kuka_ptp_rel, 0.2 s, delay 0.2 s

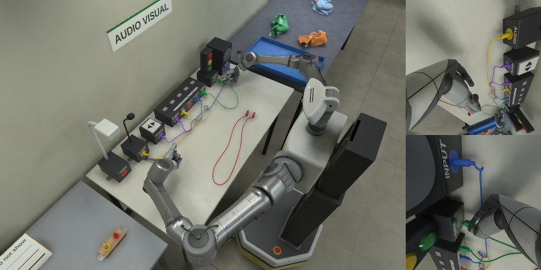R joints 41 75 -51 78 -59 47 -65, 700 -370 53, 57 80 -17, -2 -20 -98, 0, tips 18 47 133, 16 69 136, 7 49 67, -11 47 60. L joints 41 90 -51 104 -43 51 -69, 562 272 158, 30 -95 -8, 3 -7 100, 11, tips 17 -31 122, 18 -71 123, 7 -47 80, -11 -44 71. Torso joints 556. Base. Camera 51 802 1206, 34 -51 -79, -83 -56 0

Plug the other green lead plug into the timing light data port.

R: PTP_REL {A1 -1.79, A2 -1.20, A3 1.68, A4 -1.13, A5 2.78, A6 -0.06, A7 -2.51}
L: GRIP(11.6)
